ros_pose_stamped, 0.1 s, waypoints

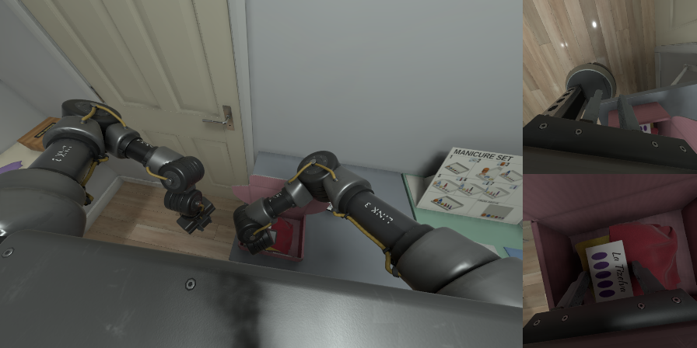R 327 33 45, 37 -2 -93, -6 -100 0, 77. L 294 246 145, 0 0 -100, 86 -50 0, 28. Base. Head 8 56. Camera 120 10 783, 55 8 -83, 14 -99 0
right_pose: {position: {x: 0.3269, y: 0.0327, z: 0.0452}, orientation: {x: 0.981, y: -0.027, z: 0.191, w: 0.005}}
right_gripper: {position: 0.0771}
left_pose: {position: {x: 0.2944, y: 0.2458, z: 0.1448}, orientation: {x: 0.867, y: 0.498, z: 0.000, w: 0.001}}
left_gripper: {position: 0.0285}
base: {forward: 0.0000, left: 0.0000, turn_left: 0.000}
head: {pan: 0.141, tilt: 0.979}

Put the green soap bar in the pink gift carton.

right_pose: {position: {x: 0.3201, y: 0.0321, z: 0.0969}, orientation: {x: 0.982, y: -0.032, z: 0.188, w: 0.004}}
right_gripper: {position: 0.0801}
left_pose: {position: {x: 0.2941, y: 0.2464, z: 0.1453}, orientation: {x: 0.867, y: 0.498, z: -0.002, w: -0.001}}
head: {pan: 0.123, tilt: 0.978}
